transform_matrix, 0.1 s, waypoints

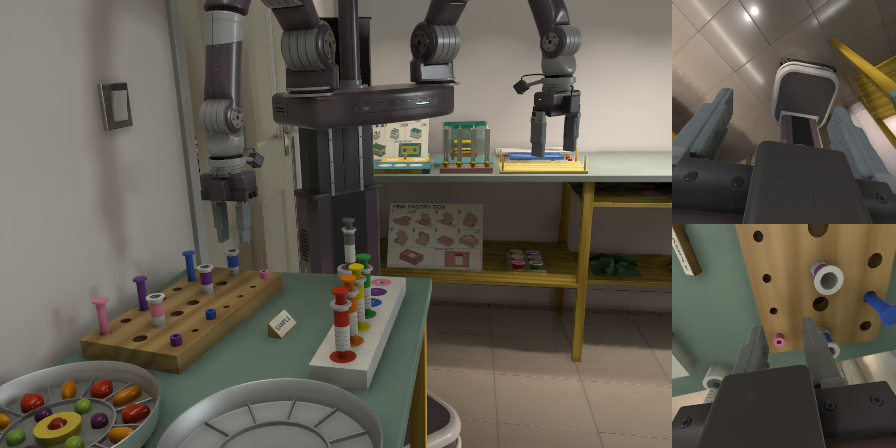R 254 -482 144, 0 0 -100, -77 -64 0, 35. L 436 203 251, 0 0 -100, 0 -100 0, 94. Base. Camera 1252 -848 450, -83 49 -27, 52 85 -5
right matrix: 0.635 -0.772 -0.001 0.254 -0.772 -0.635 0.004 -0.482 -0.003 -0.002 -1.000 0.144; gripper: 0.035
left matrix: 1.000 0.000 -0.002 0.436 0.000 -1.000 0.000 0.203 -0.002 0.000 -1.000 0.251; gripper: 0.094
base: 0.000 0.000 0.000

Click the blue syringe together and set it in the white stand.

right matrix: 0.675 -0.738 -0.007 0.169 -0.738 -0.675 -0.007 -0.524 0.000 0.010 -1.000 0.124
left matrix: 1.000 0.000 -0.001 0.436 0.000 -1.000 0.000 0.204 -0.001 0.000 -1.000 0.250
